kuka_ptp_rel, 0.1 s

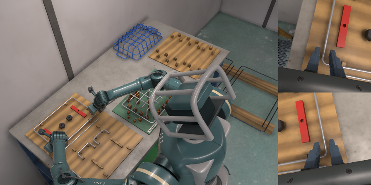R joints 74 14 -89 66 -130 66 -116, 642 -68 43, 50 -3 -87, -6 -100 0, 21. L joints 85 33 -107 70 -109 47 -134, 659 220 43, 49 -3 -87, -6 -100 0, 21. Torso joints 381. Base. Camera -127 524 1290, 38 -52 -77, -82 -57 -3

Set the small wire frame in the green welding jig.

R: PTP_REL {A1 -0.34, A2 -0.26, A3 -0.17, A4 -0.65, A5 -0.16, A6 -0.54, A7 -0.07}
L: PTP_REL {A1 -0.53, A2 -0.31, A3 -0.05, A4 -0.67, A5 -0.11, A6 -0.48, A7 -0.11}
